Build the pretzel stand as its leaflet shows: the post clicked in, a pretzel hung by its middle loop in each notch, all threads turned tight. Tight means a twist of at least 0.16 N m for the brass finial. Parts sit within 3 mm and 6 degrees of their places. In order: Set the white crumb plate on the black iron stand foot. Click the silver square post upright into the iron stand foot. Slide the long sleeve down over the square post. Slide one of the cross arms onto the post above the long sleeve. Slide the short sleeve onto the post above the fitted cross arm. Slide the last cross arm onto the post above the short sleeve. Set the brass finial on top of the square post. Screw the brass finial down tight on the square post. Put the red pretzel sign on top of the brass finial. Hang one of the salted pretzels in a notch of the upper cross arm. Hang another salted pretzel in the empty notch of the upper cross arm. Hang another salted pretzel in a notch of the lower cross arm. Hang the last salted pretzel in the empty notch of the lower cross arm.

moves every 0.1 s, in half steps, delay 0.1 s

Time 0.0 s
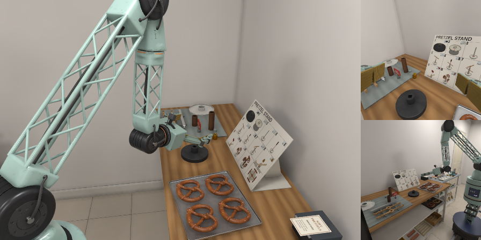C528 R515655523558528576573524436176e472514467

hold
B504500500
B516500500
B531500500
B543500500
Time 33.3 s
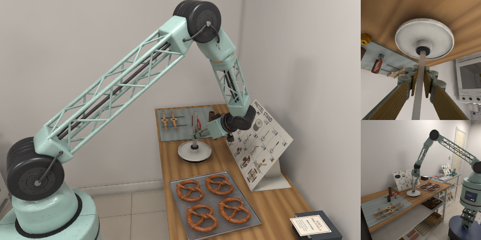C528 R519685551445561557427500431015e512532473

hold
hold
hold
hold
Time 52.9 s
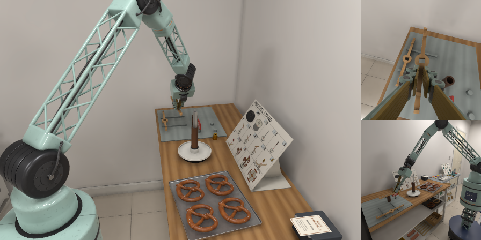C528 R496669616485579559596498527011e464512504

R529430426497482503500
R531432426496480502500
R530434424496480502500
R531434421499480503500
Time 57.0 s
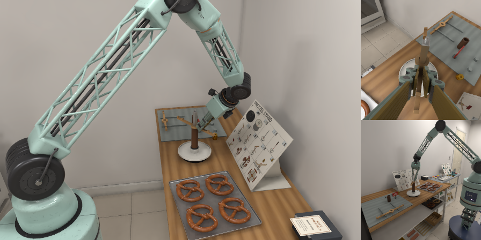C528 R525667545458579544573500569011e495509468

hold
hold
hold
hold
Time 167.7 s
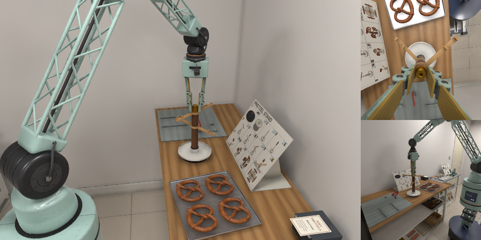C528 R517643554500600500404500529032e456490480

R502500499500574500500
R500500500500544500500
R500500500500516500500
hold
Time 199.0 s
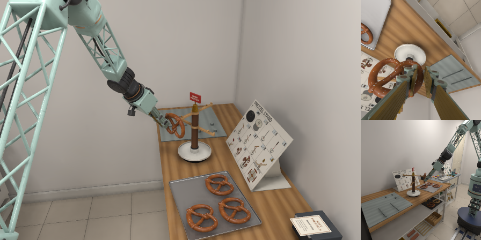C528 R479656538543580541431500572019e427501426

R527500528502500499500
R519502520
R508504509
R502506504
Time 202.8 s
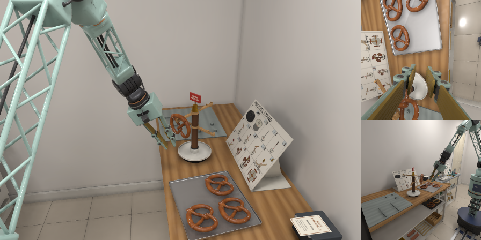C528 R486666503544589511410544502029e430498422

R519520463472478490500
R518520466473478492500
R516522467475476491500
R518522466474476490500
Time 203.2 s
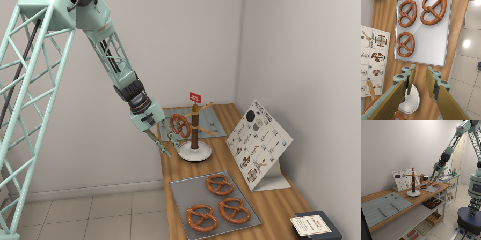C528 R490670495548588502415547477029e431502425

R518522466472476490500
R518522466472476490500
R518522466474478490500
R518522466474478490500
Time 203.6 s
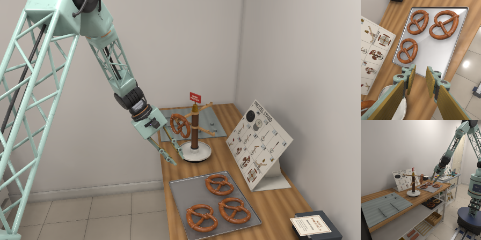C528 R494675488554584495425546452029e432506429

R521522467474476490500
R520522465472476490500
R520522465472476490500
R520524465474476490500
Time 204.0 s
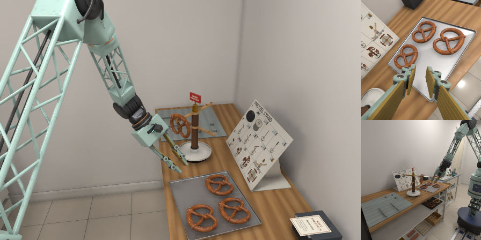C528 R498680481561579489439538431029e433510434

R520522465475476491500
R519522463474476490500
R521524463474476490500
R521524463474476490500
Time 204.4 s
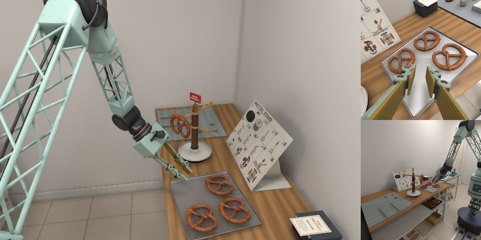C528 R502685473568572487456526414029e434516438

R522526460474478490500
R524526459474478490500
R523526457475476491500
R524528455473476492500
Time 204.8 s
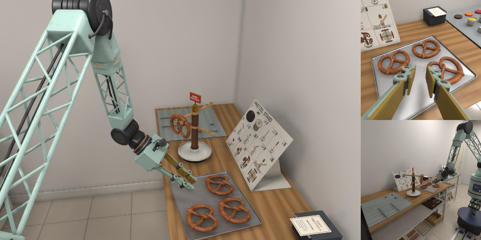C528 R508691464575565486474510404029e436522443

R520526456475478491500
R512516473484486494500
hold
hold
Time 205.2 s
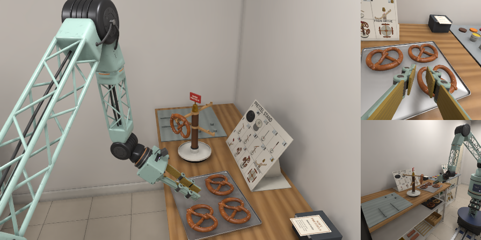C528 R511694458579560488485500401029e438527446

hold
R514524496
R528544494
R533552495
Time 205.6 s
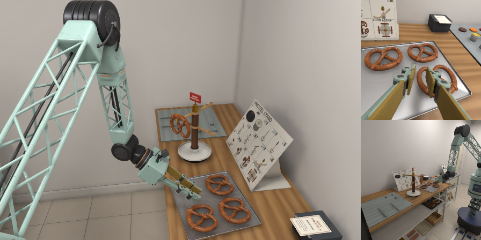C528 R514699457579560487484499401029e441532449

R526542495
R523536497502500499500
R521530498
R510518498
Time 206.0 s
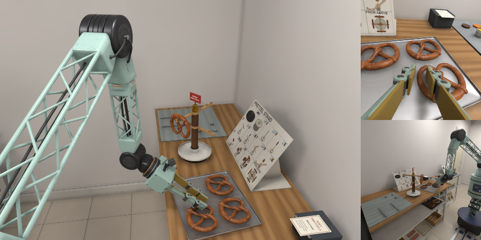C528 R519707456579560486483500401029e447540452

hold
hold
R500498500500500500471
hold
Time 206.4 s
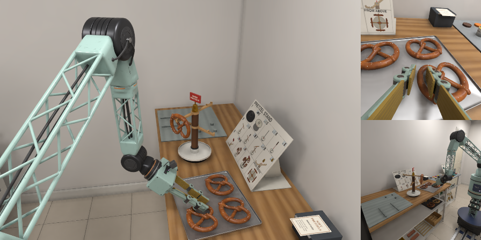C528 R519708456579560487484500401029e448540452

R500500500
hold
hold
hold
hold
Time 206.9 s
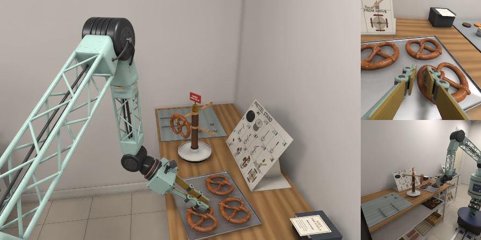C528 R519708456579560487484500401018e448540452

hold
hold
hold
R500484500
R500466500
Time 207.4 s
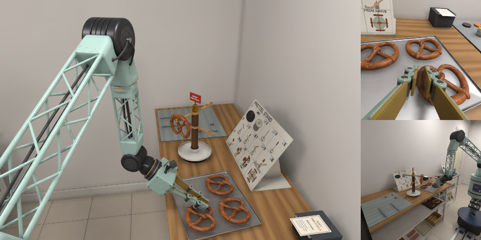C528 R519708456579560487484500401016e447540452

R499448498
R493442499
R463446496
R431454493
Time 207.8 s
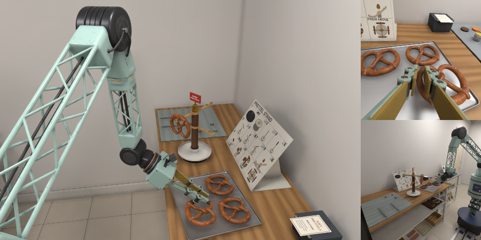C528 R518697456579560487484500401016e443528446

R408466489
R400476486
R397482488
R396486486
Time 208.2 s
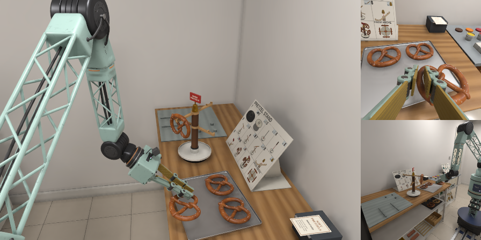C528 R498690454579560489485501401016e425522445

R399488487
R406488488
R416488488
R432490490
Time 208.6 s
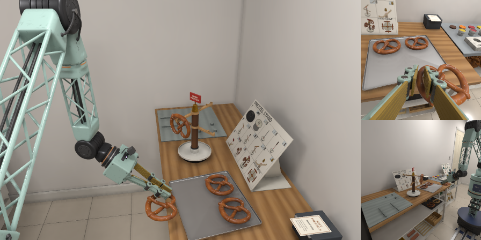C528 R477687451580559488485501401016e407519445

R461494495
hold
hold
hold
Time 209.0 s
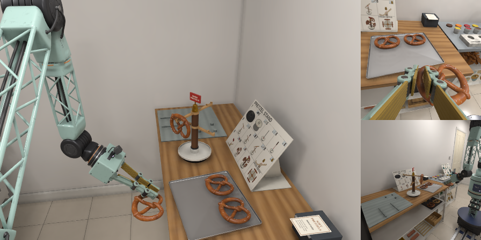C528 R470685450579560487484500401016e403518444

B501500500
R499500498 B504500500
B511500500
B519500500
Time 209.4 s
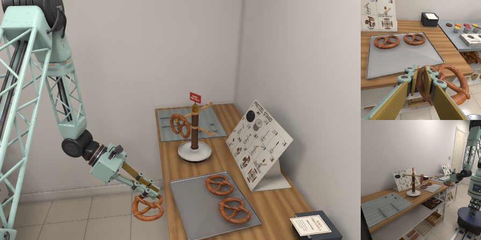C528 R469685451579560487484500401016e403518446

B527500500
B533500500
B540500500
B546500500
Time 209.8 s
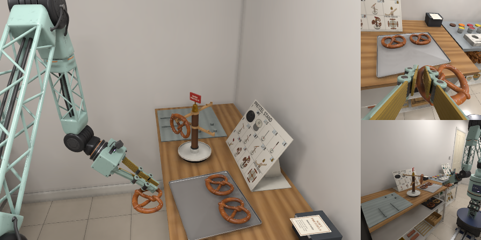C528 R468686463579560487484500401016e401518460

B552500500
B556500500
B560500500
B562500500
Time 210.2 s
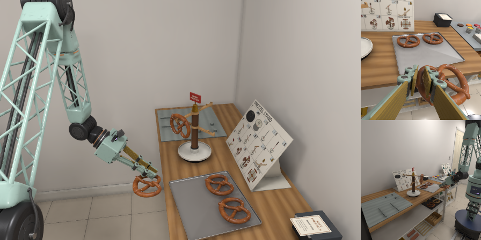C528 R465686486579560487484500401016e398518484

B565499499
B567499499
B568501500
B567501500
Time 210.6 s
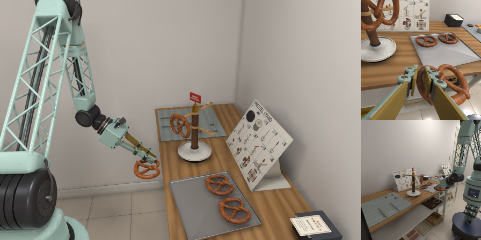C528 R462686514579560487483500401016e395518512

B565499500
B563499500
B560501500
B556501500
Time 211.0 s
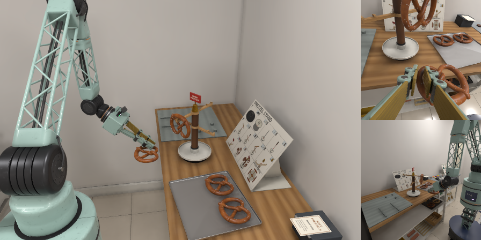C528 R458686543579560486483500401016e391518540

B551499500
B546499500
B540501499
B534501500
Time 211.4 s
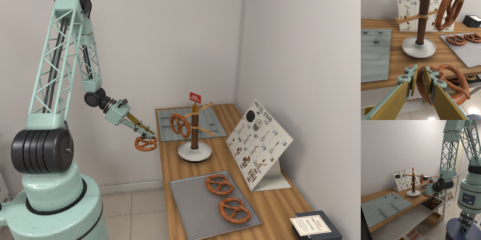C528 R456686564579560486483500401016e389518560

B527499500
B519499500
B511501500
hold
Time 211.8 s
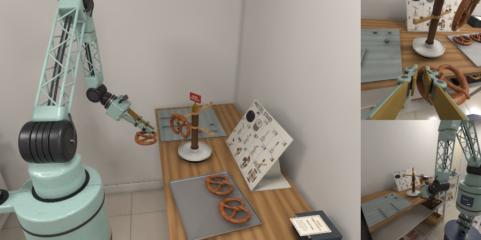C528 R455686575579560486483500401016e388518569

hold
R502500499501498502500
hold
hold
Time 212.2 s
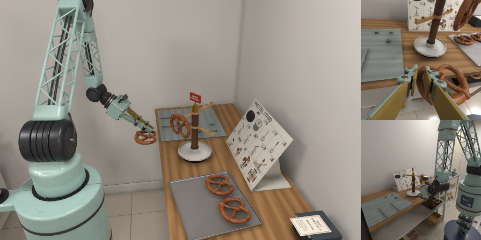C528 R454686575579560487484500401016e388518569

R502496504498500501500
R516478522489498505500
R530458539477496512500
R538446549472496516500
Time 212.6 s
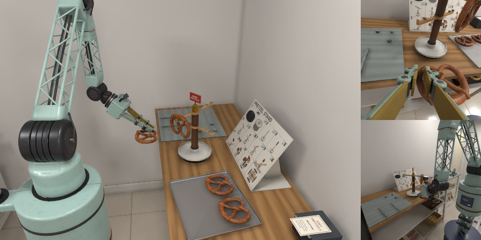C528 R457682578578561485485494401016e392514565

R542444552475494517500
R544444551475492517500
R546444550476490519500
R549446548476492521500
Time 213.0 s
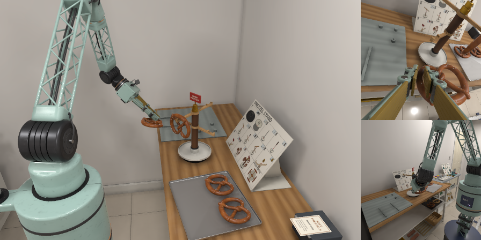C528 R466670589568568474492471405016e403506558

R554448549477492523500
R558452549476492526500
R560458548479492527500
R564468548479492527500
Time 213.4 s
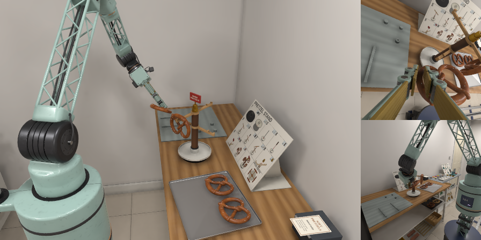C528 R477659600555575464504454411016e415506555

R566474548481490528500
R571480548481488528500
R576484546484488529500
R583490541486486528500
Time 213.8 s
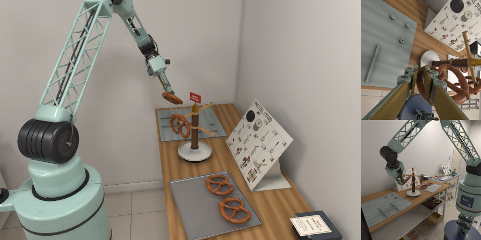C528 R492653610539580455521445420016e430515560

R586496533487486530500
R587502519489488531500
R588508501489490531500
R584512483490492533500
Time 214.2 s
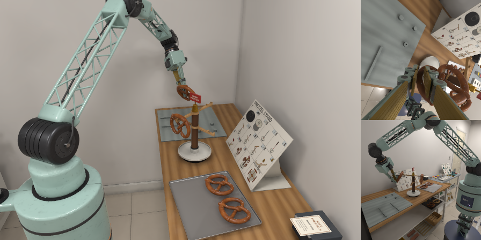C528 R510652616522584450542445427016e448529563

R579518470490496533500
R571524458490498533500
R563526449491500534500
R555524441492502536500
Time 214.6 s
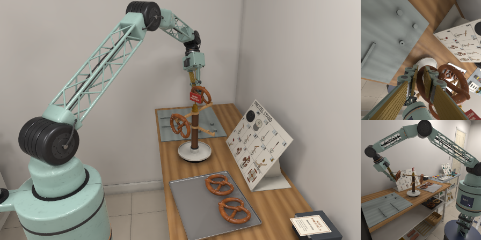C528 R526655610502584446558455432016e468544562

R552526438494504537500
R546524439494506537500
R537520445496504532500
R520512465496502521500
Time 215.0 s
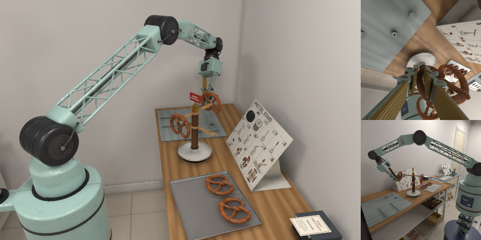C528 R537659597478580444566470431016e485557557

R505506487
hold
hold
R500500500499500498500
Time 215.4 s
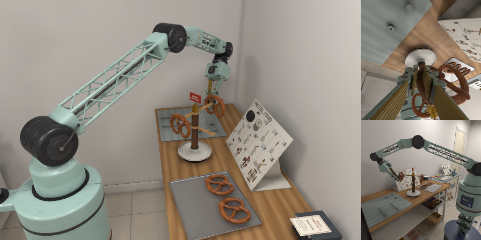C528 R538661594472578443568474431016e487561557

hold
R498498494
R489496485
R481496476499500498500
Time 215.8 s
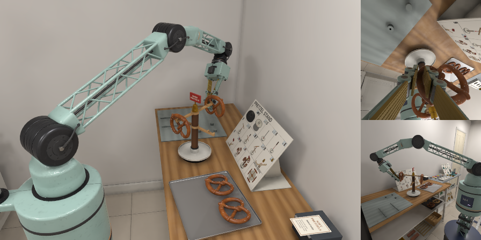C528 R538660593473578443568473431016e487558556

R476496474
R472498475
R471498473
R477500477
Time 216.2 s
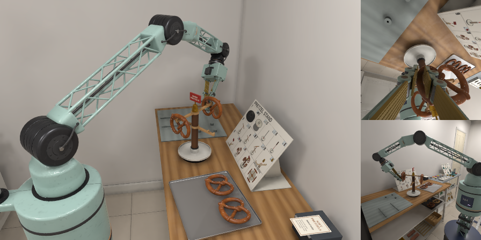C528 R532660588474578443567472432016e483548553

R486502488
R494508496
R499510498
R502510499
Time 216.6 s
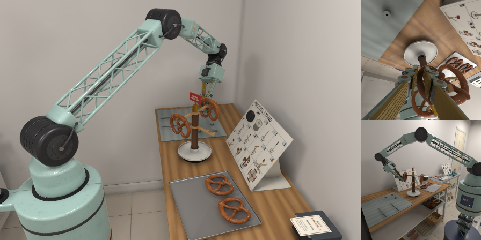C528 R529662585473578443567473431016e483546552

R501510502
R500510500
R500510500
R500506500
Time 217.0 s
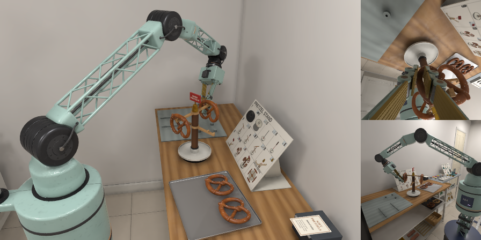C528 R530664585473577443567473431016e483547553

hold
R500500500
hold
hold
R500500500500500500513
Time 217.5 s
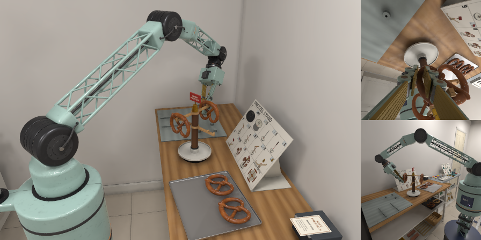C528 R530664585473578443567473431016e483547553

hold
hold
hold
hold
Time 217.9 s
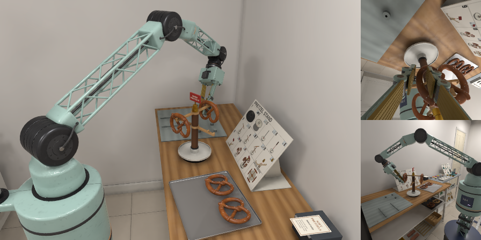C528 R530664585473578443567473431030e483547553

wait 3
R507492512
R517482525
R526474535
R527466536502500499500
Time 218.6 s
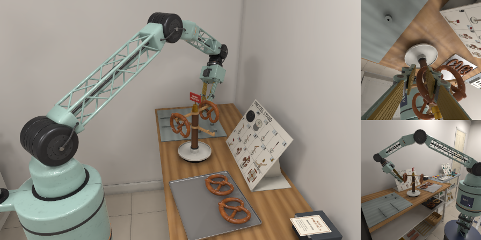C528 R533661590473578443567473431030e484551554

R523450529509502492500
R516434517517504484500
R508430503524506479500
R506440493525506478500
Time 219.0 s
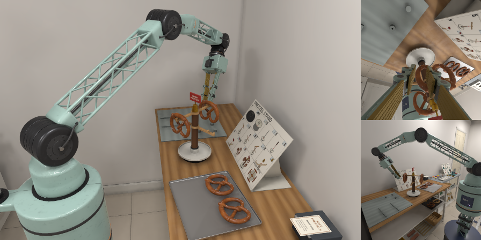C528 R537649594480586452563474427030e481539549

R502442484525506478500
R499444478525504478500
R497448473525504476500
R495452469525506476500
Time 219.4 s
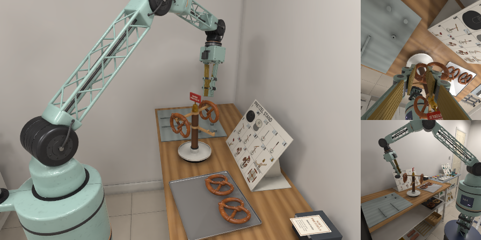C528 R537637589493595468556477420030e470513534

R495454467525506476500
R495456463525506476500
R493458459524506474500
R492460456524506474500
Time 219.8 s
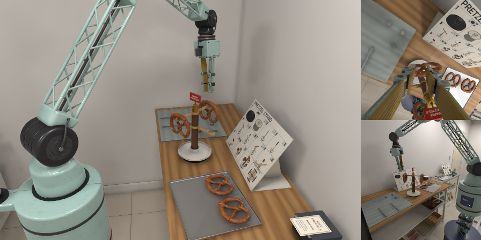C528 R536628581510598486548483414030e456492516

R491462454524506474500
R491462449523506473500
R490462447523508473500
R491462449523508473500
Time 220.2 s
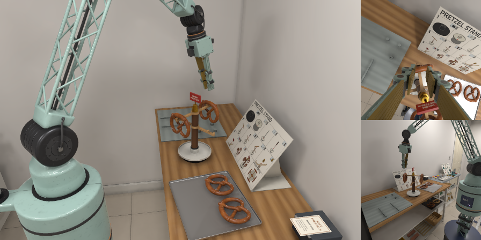C528 R534620570530595503541490409030e440476496

R490464447520506472500
R489464448519506474500
R490466452516506476500
R494466455513506479500
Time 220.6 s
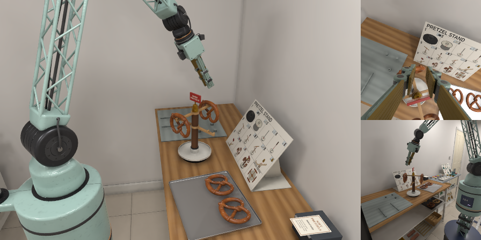C528 R532613559548586516535497406030e426467480

R492468462512506482500
R494476472508504488500
R497488488504502494500
hold
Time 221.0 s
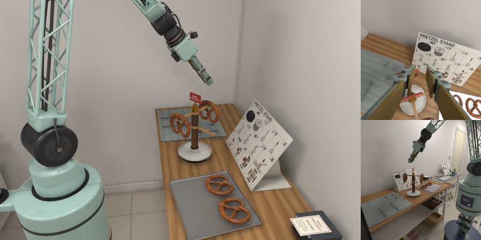C528 R530607553557580521533501406030e418463472

hold
hold
B498500500
B491500500
